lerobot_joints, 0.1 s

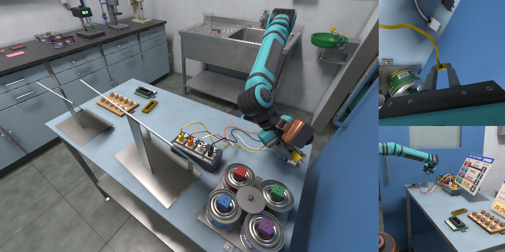R joints -26 3 104 50 72 -51, 567 426 122, -21 72 -67, -81 26 53, 24. Base. Camera 1059 502 584, -45 -59 -67, -78 63 -2
{"j1.pos": -25.7, "j2.pos": 2.5, "j3.pos": 103.6, "j4.pos": 50.5, "j5.pos": 72.3, "j6.pos": -50.7, "grip.pos": 22, "forward.pos": 0.0, "left.pos": 0.0, "turn_left.pos": 0.0}

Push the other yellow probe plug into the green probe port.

{"j1.pos": -25.8, "j2.pos": 3.5, "j3.pos": 99.1, "j4.pos": 47.8, "j5.pos": 74.3, "j6.pos": -20.1, "grip.pos": 0, "forward.pos": 0.1, "left.pos": 0.0, "turn_left.pos": 0.0}
